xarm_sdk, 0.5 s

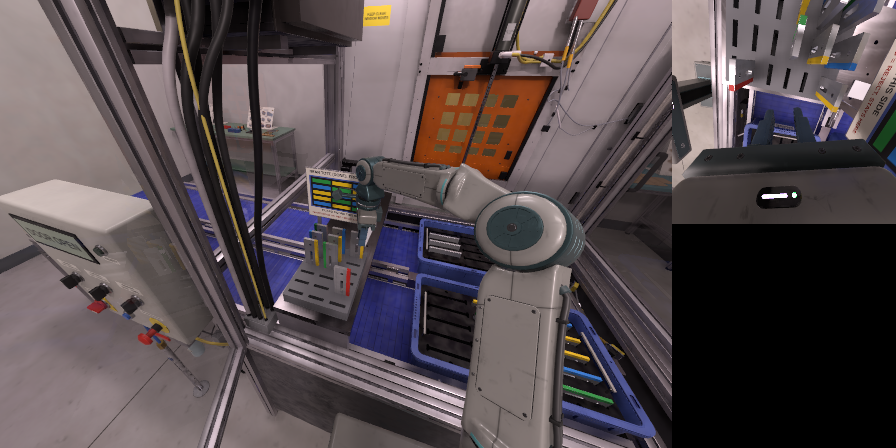R 556 249 1169, -2 6 -100, 97 24 0, 27. Base. Head 16 35. Camera 8 174 1615, 78 23 -58, 28 -96 0
arm.set_servo_cartesian([555.8, 248.5, 1169.3, -179.8, -3.6, 104.0])
arm.set_gripper_position(209)
base.move(0.0, 0.0, 0.0)
head.move(16.1, 35.5)

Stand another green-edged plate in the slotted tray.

arm.set_servo_cartesian([561.8, 365.7, 1149.3, -179.7, -7.7, 87.3])
base.move(-0.1, 0.0, 0.0)
head.move(16.0, 35.5)
